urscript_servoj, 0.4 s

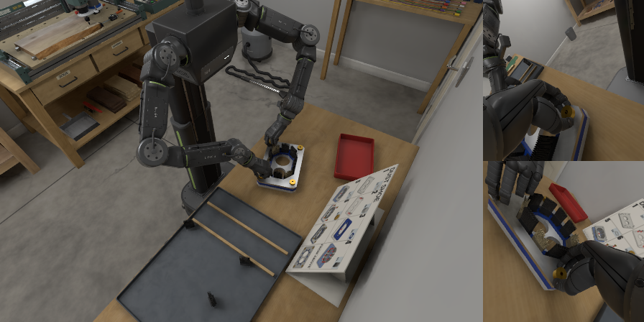R joints 35 52 -75 111 28 -42 34, 427 -144 903, 0 -1 -100, 80 60 -1, 17, tips 13 24 104, 20 54 105, 5 54 105, -8 34 53, -17 33 48. L joints 65 34 -108 99 95 -37 -56, 364 36 902, 1 2 -100, 33 94 2, 16, tips 12 -25 104, 21 -54 106, 5 -53 105, -8 -34 52, -17 -34 47. Torso joints 885. Base. Camera 823 -736 1873, -41 48 -78, 80 59 -5
servoj([0.6186, 0.9147, -1.3125, 1.9299, 0.4925, -0.7315, 0.5950]) # right
rq_move(200) # right
set_thumb([0.013, 0.024, 0.104]) # right
set_index([0.020, 0.054, 0.105]) # right
set_middle([0.005, 0.054, 0.105]) # right
set_ring([-0.008, 0.034, 0.053]) # right
set_little([-0.017, 0.033, 0.048]) # right
servoj([1.1404, 0.5935, -1.8867, 1.7221, 1.6502, -0.6513, -0.9777]) # left
rq_move(205) # left
set_thumb([0.012, -0.025, 0.104]) # left
set_index([0.021, -0.054, 0.106]) # left
set_middle([0.005, -0.053, 0.105]) # left
set_ring([-0.008, -0.034, 0.052]) # left
set_little([-0.017, -0.034, 0.047]) # left
set_torso([0.885])
set_base([0.000, 0.000, 0.0000])

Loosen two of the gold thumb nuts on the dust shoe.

servoj([0.9658, 0.8856, -1.6151, 1.6724, 1.6583, -0.6254, -0.9286]) # right
rq_move(249) # right
set_thumb([0.014, 0.040, 0.099]) # right
set_index([0.019, 0.045, 0.102]) # right
set_middle([0.005, 0.044, 0.101]) # right
set_ring([-0.008, 0.034, 0.050]) # right
set_little([-0.018, 0.033, 0.045]) # right
servoj([0.8011, 0.7288, -1.6118, 1.9820, 0.5400, -0.7143, 0.4220]) # left
rq_move(252) # left
set_thumb([0.015, -0.041, 0.099]) # left
set_index([0.019, -0.043, 0.102]) # left
set_middle([0.005, -0.045, 0.101]) # left
set_ring([-0.008, -0.034, 0.049]) # left
set_little([-0.018, -0.034, 0.044]) # left
